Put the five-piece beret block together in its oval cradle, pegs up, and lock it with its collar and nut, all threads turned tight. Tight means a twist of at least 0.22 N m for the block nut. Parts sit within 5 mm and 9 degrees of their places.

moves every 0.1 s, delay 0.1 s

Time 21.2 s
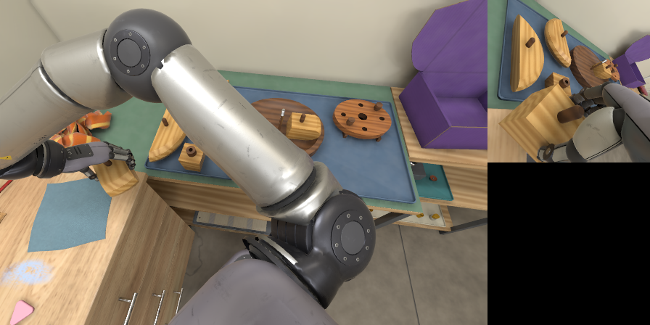C561 R421608304500600500578500562058t514505605i517575606m503575606r489575602e471537300 E455561

R502487500500501500500
R506476503500505500500
R521474513500516500500
R538483525500529500500
R551497534500539500500
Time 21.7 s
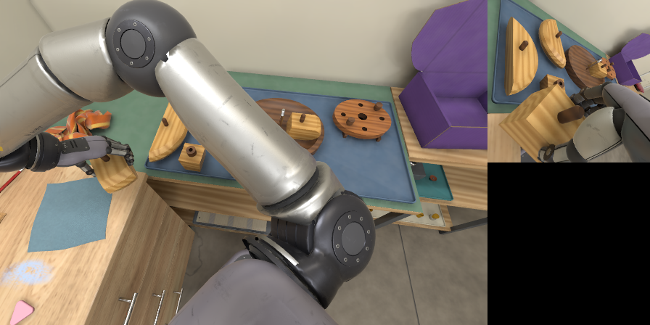C561 R423603305500600500582500557058t513505605i518575606m503575605r490575602e474535301 E455561

R557507539500544500500
R558513539500545500500
R559514539500546500500
R559515539500546499500
R559515539500546499500
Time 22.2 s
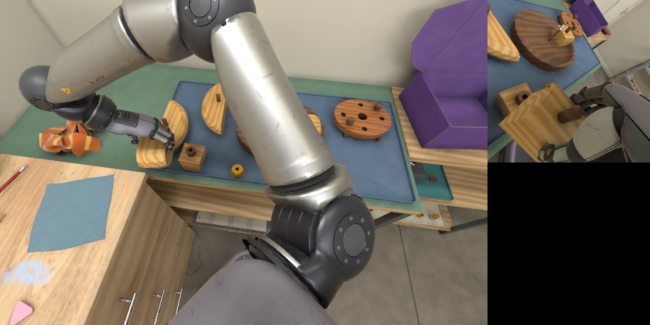C561 R448605322499600500600501494058t513505605i518575606m503575605r490575602e494535316 E455561

R558515539500545499500
R558515538500545500500
R558514538500545500500
R558515538500545500500
R558515538500545500500
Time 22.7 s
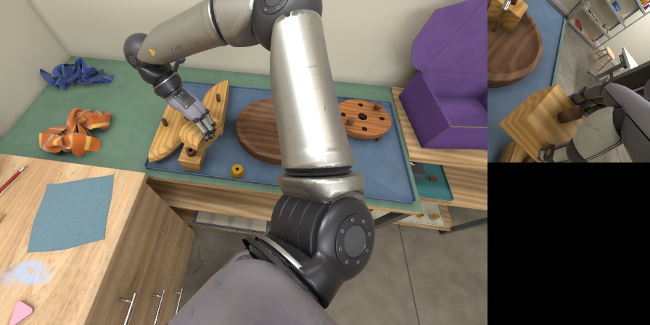C561 R470612337499600500579500438058t513505605i518575606m503575605r490575602e512539324 E455561

R558515539500545500500
R558515539500545499500
R558515538500545499500
R553515535500542499500
R546517530500536500500
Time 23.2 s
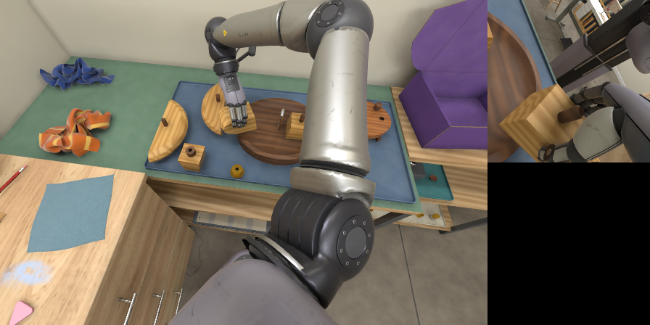C561 R497619355499600500518500402058t513505605i518575606m503575605r490575602e535549327 E455561

R532519520500524500500
R518519511501514500500
R506513504
R501506500
hold
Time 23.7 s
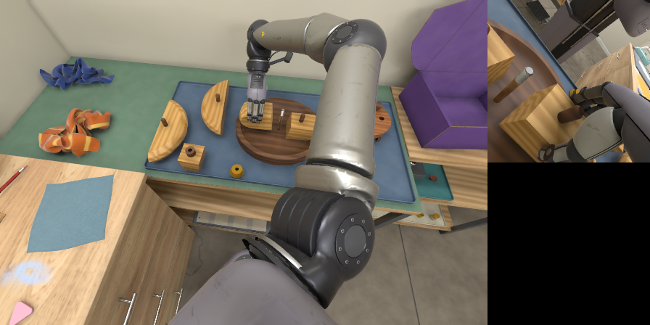C561 R507626362499600500489500401058t513505605i518575606m503575605r490575602e539554327 E455561

hold
hold
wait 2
R498498499
R498498498
hold
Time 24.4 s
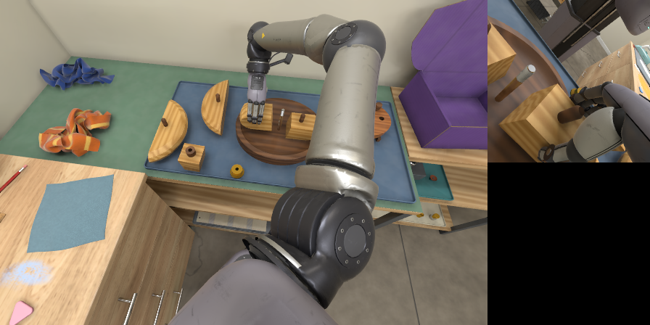C561 R507627363499600500489500401058t513505605i518575606m503575605r490575602e539554327 E455561

hold
hold
R500505499
R500510499499501500500
R501513499
R500512500
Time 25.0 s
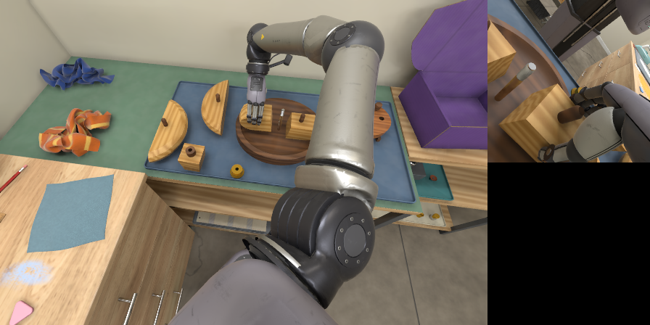C561 R507629362499600499488499401058t513505605i518575606m503575605r490575602e538555328 E455561

R500511500
R500509499
hold
hold
hold
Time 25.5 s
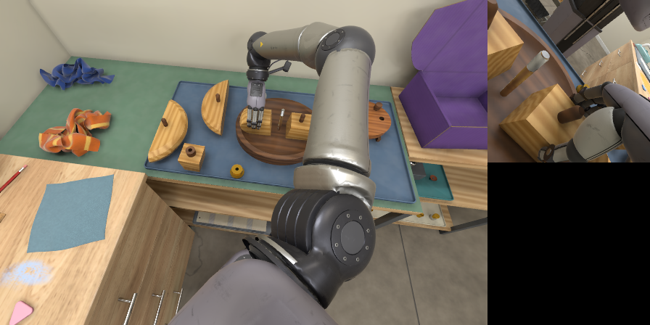C561 R507633362499600499488499401058t513505605i518575606m503575605r490575602e537557328 E455561

hold
Rt500511500i500494500m500497500r500498500
R499496499t500499500i500499500m500499500r500499500
R499487499t500499500i500502500m500502500r500502500
R497478500500502499500i500501500m500501500r500501500
R486471505499513498500t500499500i500502500m500502500r500502500
R473472511499526496500t500498500i500503500m500503500r500503500e493501502
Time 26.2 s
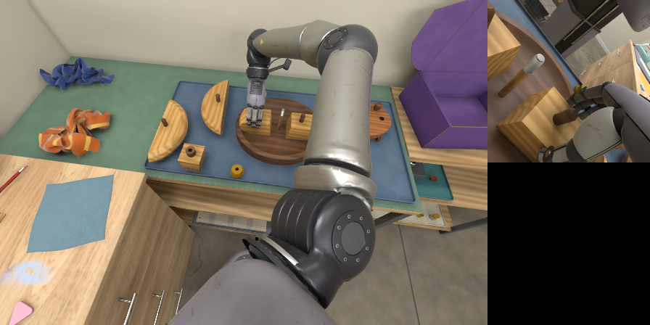C561 R506629363500600499487499401062t513502605i518577606m503576605r489576602e537555328 E455561

R459479517499539495500t500489499i500510499m500512500r500513500e489509505
R451488521500547493500t500482495i500519494m500520496r500519496e488515506
R447495523500551493500t498481493i500519492m500518494r500520493e487517506
R445497523501552492500t498487494m500512494r500512494e487516505
R445498523502553492500e488512504
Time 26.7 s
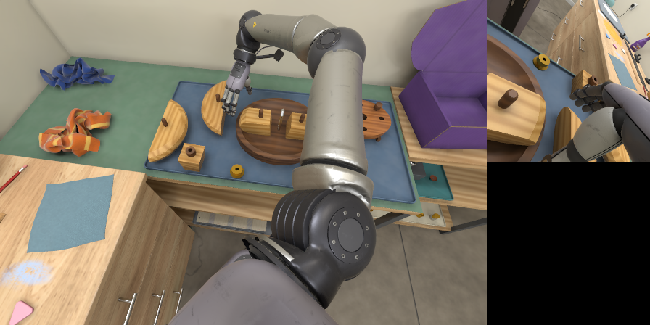C561 R489623371508600496434502425080t512483600i518597600m503597601r489598597e532560330 E455561

R446498522504552492500t501497498
R450498521505548493500
R456497518505541493500
R466498514504532495500
R475498510504523496500
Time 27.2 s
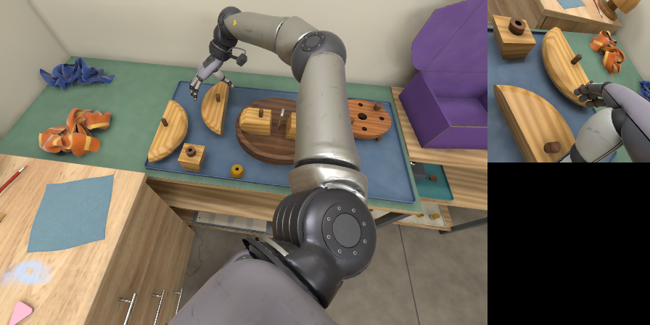C561 R469622380516598492402515484080t512478597i518600598m503601599r489601596e525559331 E455561

R486499505503514498500
hold
hold
hold
R500499499
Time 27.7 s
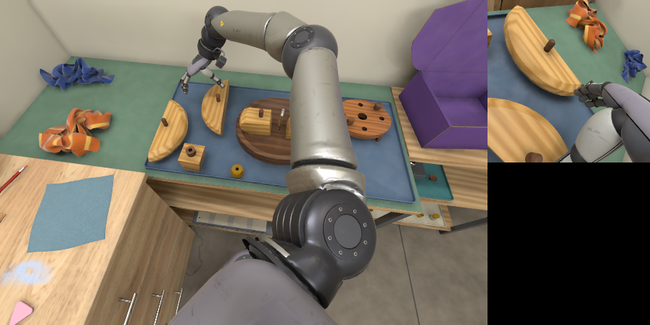C561 R464622382517598492402517501080t512478597i518600598m503601599r489601596e523558331 E455561

hold
R501505499
R503515498
R505525497500499500500
R506531496
R506533496
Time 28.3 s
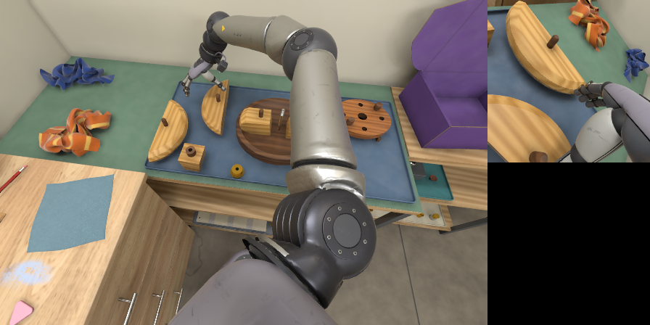C561 R465626382517598492402517501080t512478597i518600598m503601599r489601596e523559331 E455561

R505532496
R505529497
R505525497
R504518498
R502510498
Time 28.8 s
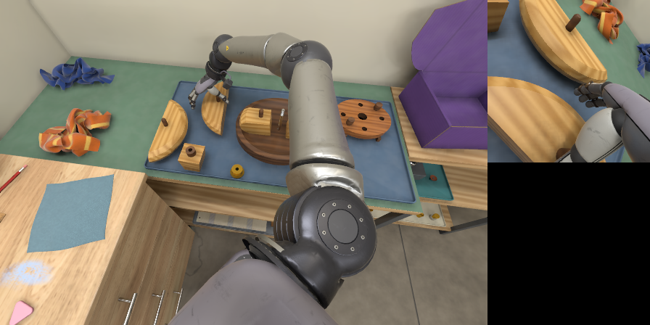C561 R467639381517598492402517500080t512478597i518600598m503601599r489601596e524565331 E455561

hold
hold
R500502500500500500500t499505503i500495503m500494503r500496503
hold
Ri500495503m500495503r500495503
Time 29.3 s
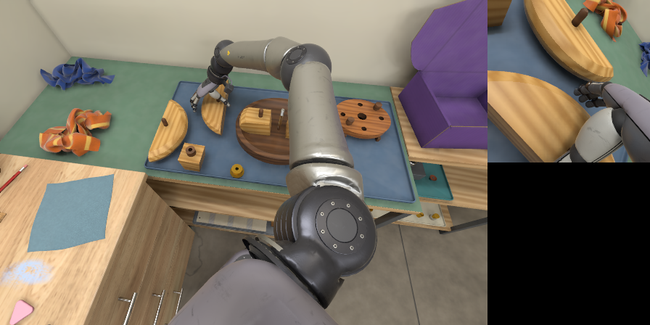C561 R468642381517598493402517500080t513478597i518599598m503599600r489600596e524566332 E455561

Rt499503502i500495503m500496503r500495503
Rt499500500i500495503m500496503r500495503
Rt500498498i500495503m500495502r500495503
Ri500495502m500494501r500495502
Ri500495502m500495501r500494501
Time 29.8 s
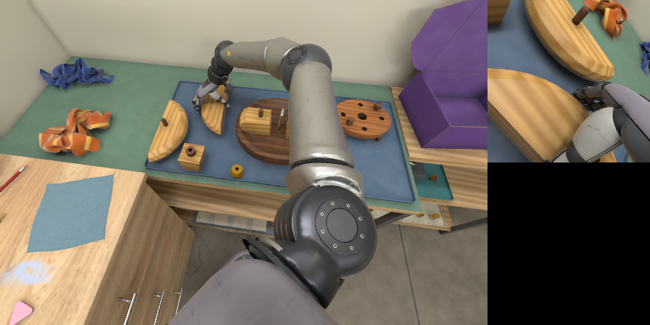C561 R468642380517598493402517500080t513481599i518591603m503591605r490592601e524566332 E455561

Ri500496501m500495500r500495500
Ri500496501m500495500r500495500
Ri500495500m500495500r500495500
Rt499499500i500495500m500494500r500495500
Rt499499499i500496500m500495500r500495500
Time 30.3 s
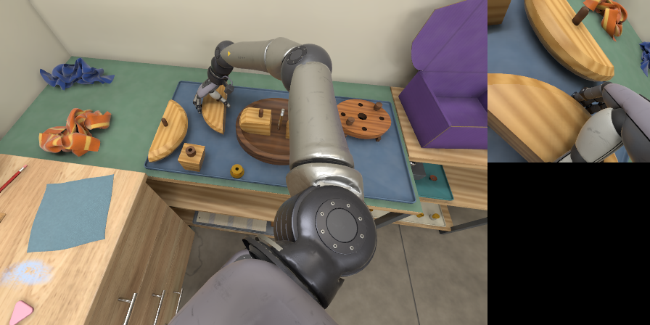C561 R468642380517598493401517500080t514479597i517583606m503583605r490583602e524566332 E455561

Rt499498498i500495500m500495500r500495500
Rt499497497i500495500m500500501r500501500
Rt499503501i500498500m500499500r500499500
Rt500514507i500495501m500496500r500498500
Rt500523510i500489501m500492499r500497500
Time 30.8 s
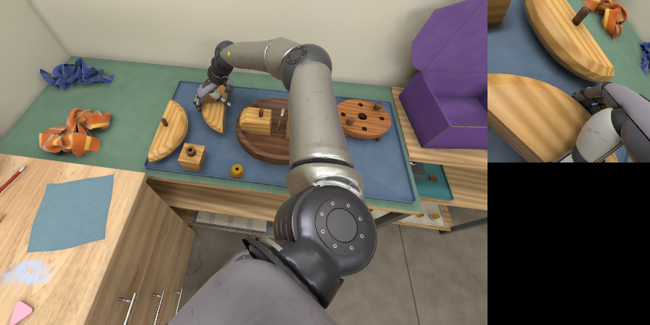C561 R468642380517598493401517500080t514475594i518578605m503580605r490581602e524566332 E455561

Rt500523509i500486501m500491500r500495500
Rt499520507i499484500m500490499r500494501
Rm500489499r500494501
Rt497516505i500483500m500488499r500493501
R499500499r501494500
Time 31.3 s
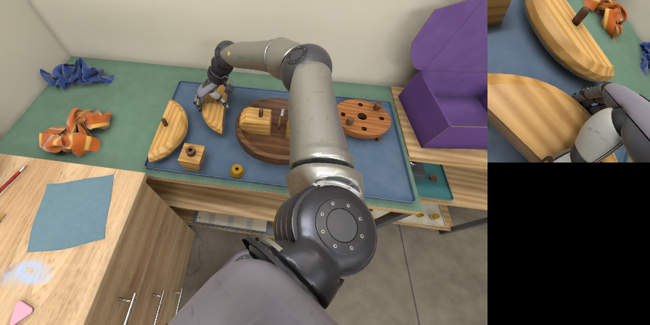C561 R468642381517598493401517500080t516485601i517578606m503579605r489580602e524566332 E455561

hold
Rt497513503
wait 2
R500498499t496512502m501488499r500493501
R500496499500500500500
R500494499
R500492499
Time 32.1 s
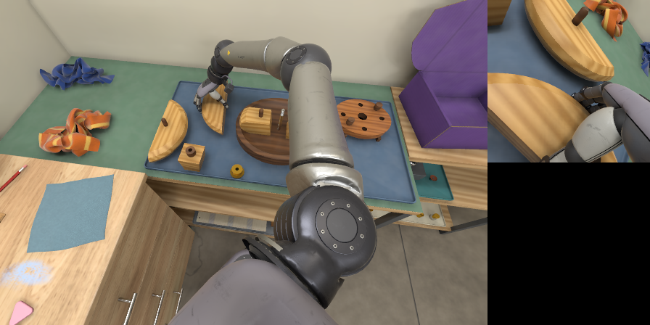C561 R468642380518598492402518500079t514487602i518578606m504579605r490580602e524566331 E455561

R500490499
R500487499
R500479499t496509501r501494500
R500469499501499500500
R503453496501497500500
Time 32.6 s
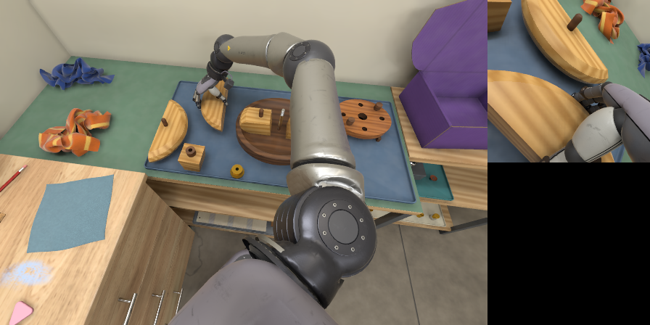C561 R468637380517598492402517500078t514488602i518578606m504579605r490580602e525564331 E455561

R507442492501494501500t495507501i499482499
R517438485500488502500
R527442478500482503500
R538454470500474503500
R545466464501468504500t497507502i499483500r500493500
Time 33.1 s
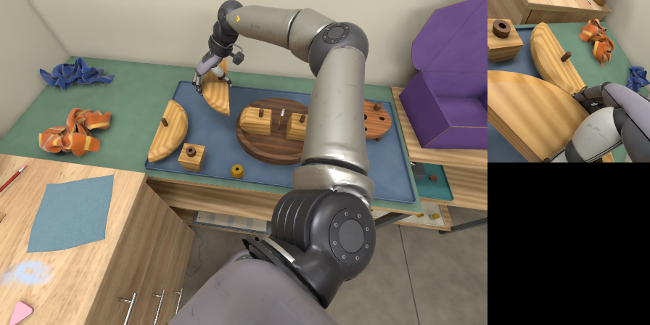C561 R474615376516599495402515485078t513487601i518577605m504578605r490580602e534556329 E455561

R551479459501463504500
R554489457501461503500
R555495456502460502500
R555498456502460502500
R555499455503459501500
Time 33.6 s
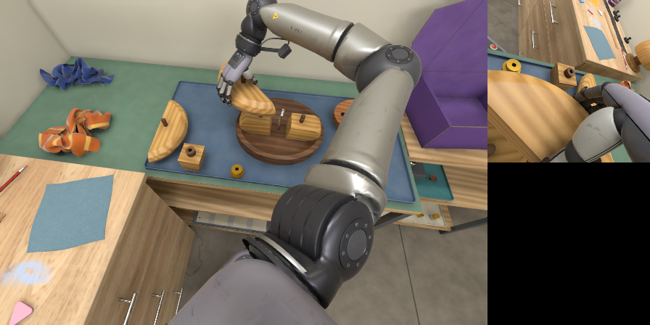C561 R497608358510599506426511434080t514485601i517577605m504578605r489579602e558563319 E455561

R555500456503459500500
R555502456504460499500
R553507458504462499500e527542469
R547517462503466498500e526530467
R539529468503472498500e524516468
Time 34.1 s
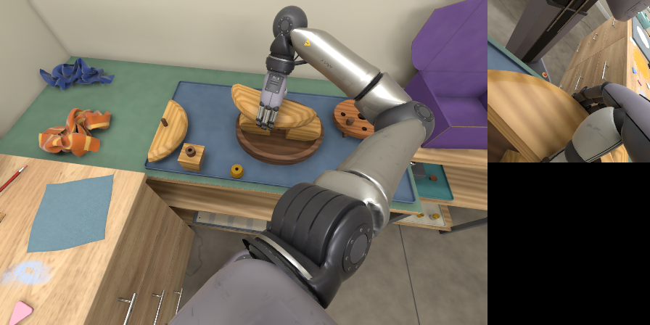C561 R519611341503599515472516405080t514485601i517577605m504578605r489579602e571582307 E455561

R528538477502480498500e520505473
R517542486501487498500e515497481
R508537493e508492491
R503528497
R500516498
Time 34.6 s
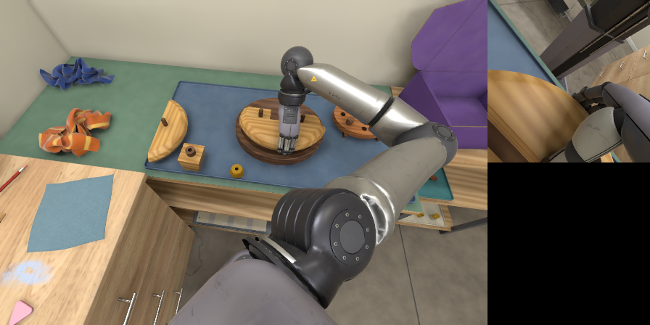C561 R527627335502598517491518402080t514485601i517577605m504578605r489579602e577581300 E455561

hold
hold
Rt497509502i500483500m500489500
R499498499501500501500
hold
hold
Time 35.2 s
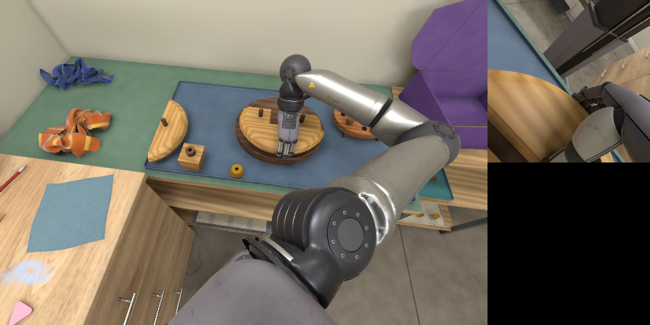C561 R527629335502598518491518402080t514485601i518577605m503578606r489579602e577581300 E455561

hold
R499504503
R499509506
R499513508500500499500
R499512509
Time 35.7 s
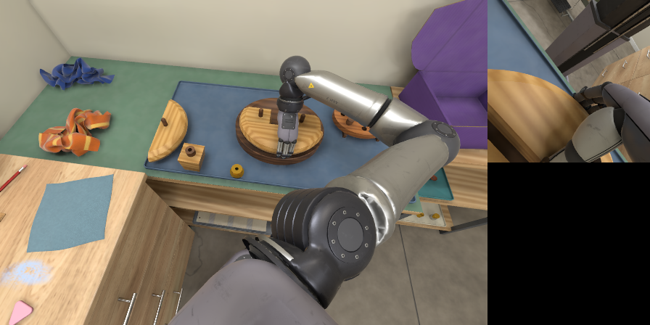C561 R527632337502598518491518402080t514485601i518577605m503578606r489579602e577581301 E455561

R499509508
R500507507
R500506505
R500505503
R499503501
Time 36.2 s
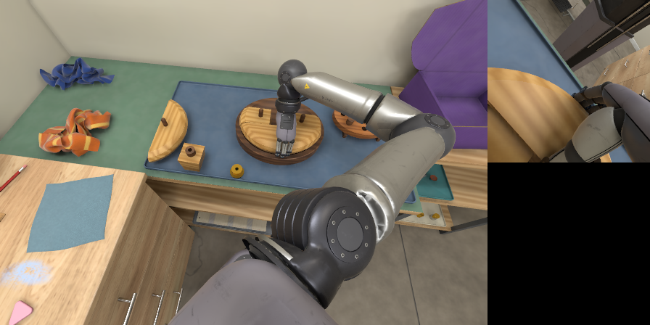C561 R527636340503598517492518402080t514485601i518577605m503578606r489579602e575580303 E455561

hold
hold
hold
R499500500t500505502i500491501m500495500r501497500
R499498499t500499500i500499500m500500501r500499500
R499497499501500500500t499499499i500501500m500501500r500502500
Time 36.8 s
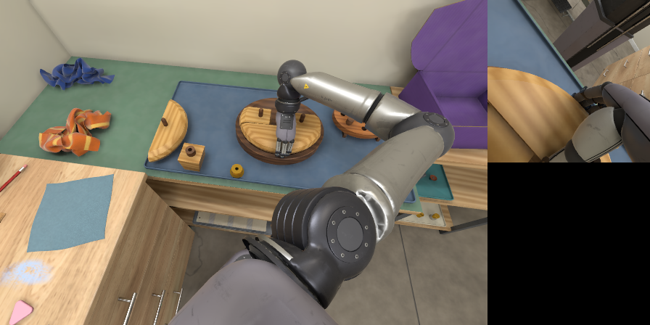C561 R527636340502599517492517402080t515485601i518578605m504578606r490579602e575580304 E455561

R499495498t499499498i500502500m500503500r500503500
R499485497t498498498i500503500m500504500r500504500
R498473495500499500500t500501500i500499500m500499500r499500500
R492458494500496500500t500495498i500510498m500512498r500512497
R483450495499491499500t498490493i500519492m500518493r500515495
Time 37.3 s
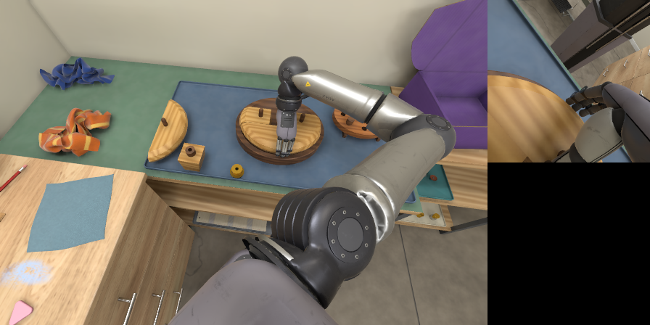C561 R527632339502598518492518402080t514482599i518581605m504582606r489583602e576580303 E455561

R465457500499482499500t498493495m500517493r501514495
R449471508498474498500t499499499r500509496
R437488514498467498500t500504503
R433497517498464498500
R432503517499463499500t500503501i500501500
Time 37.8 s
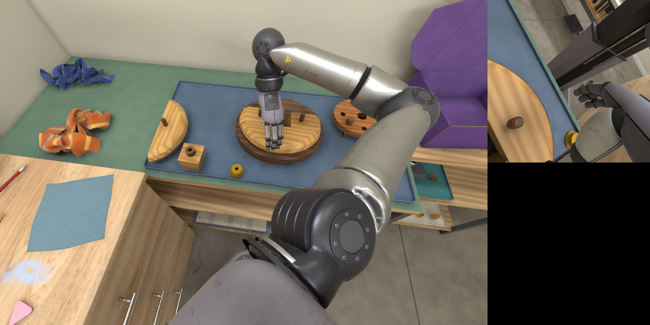C561 R512617341499599516519516403080t513476596i518599598m503600599r490600596e565571315 E455561

R432504517500463499500
R432504517501463500500
R432504518501463500500
R432505518501463501500
R432505518502463501500
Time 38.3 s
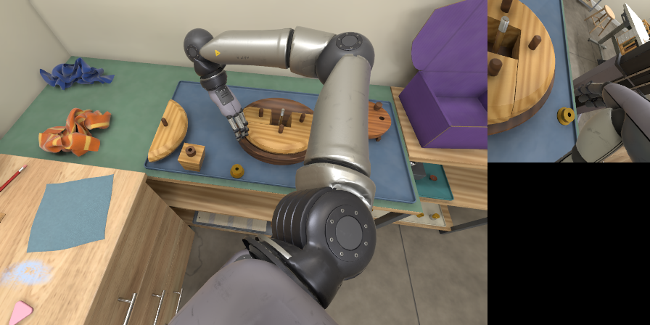C561 R484618348493599513566514426080t513479597i518600598m503601599r489601596e535559329 E455561

R432505518502463501500
R433504518503464501500
R437503516503466501500
R444502514504469501500
R456502511504476501500
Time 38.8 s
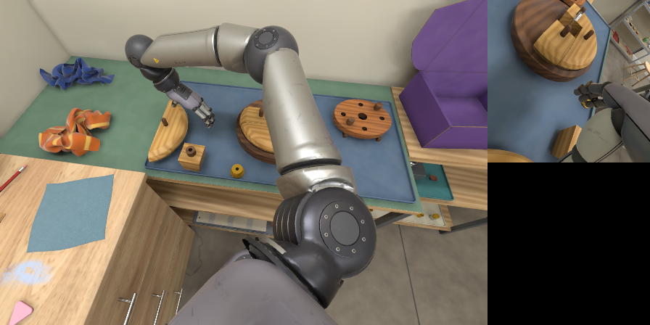C561 R456621356487599509594516470080t513479597i518600598m503601599r489601596e505558329 E455561

R469501509503482501500
R483500505502490501500
hold
R498499500
hold
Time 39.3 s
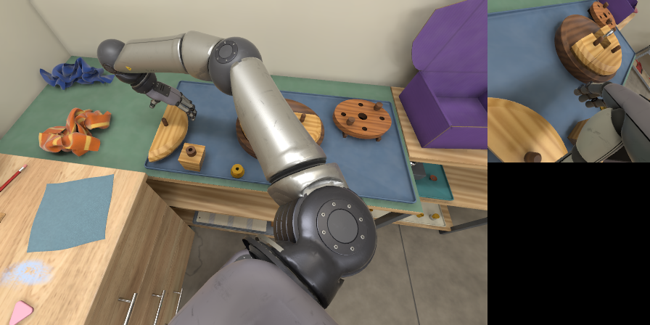C561 R443621360483598508598517494080t513479597i518600598m503601599r489601596e492559325 E455561

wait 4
R501499499
hold
hold
hold
R498509499
R496520500
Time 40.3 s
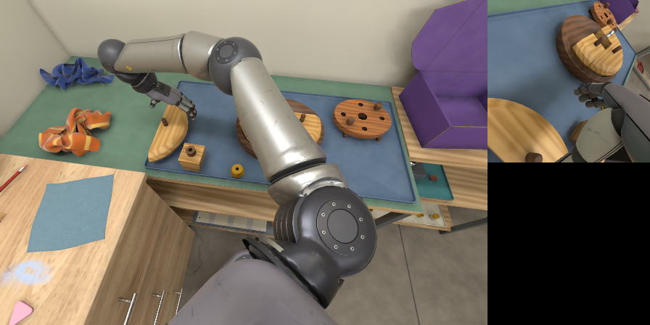C561 R443622360483598509598517494080t513479597i518600598m503601599r489601596e492559325 E455561

R495531500
R494534501
R494533501
R494531501
R495527501
